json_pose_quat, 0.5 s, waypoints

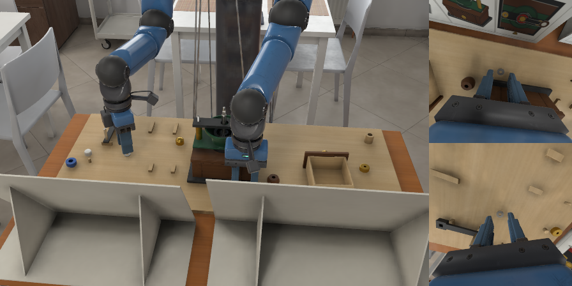R 506 -272 50, 0 0 -100, 87 50 0, 33. L 628 53 50, 0 0 -100, 0 -100 0, 33. Base. Camera 1393 53 787, -78 -7 -63, -9 100 0
{"right": {"position": [0.506, -0.272, 0.050], "rotation": [0.000, -0.501, -0.865, 0.001], "gripper": 0.033}, "left": {"position": [0.628, 0.053, 0.050], "rotation": [0.001, 1.000, -0.001, 0.000], "gripper": 0.033}, "base": [0.000, 0.000, 0.000]}

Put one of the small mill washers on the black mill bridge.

{"left": {"position": [0.627, 0.053, 0.024]}}
